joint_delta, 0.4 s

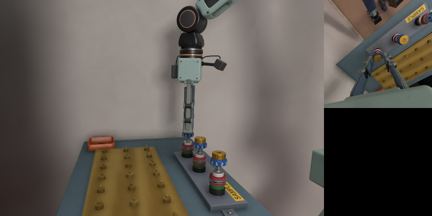R joints 40 14 1 111 0 55 -17, 359 -273 966, 0 0 -100, 38 92 0, 36. Torso joints 304. Base. Camera 568 377 1125, -19 -97 -17, -98 20 1

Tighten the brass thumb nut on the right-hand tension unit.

R533500538500490500211481 B500500500
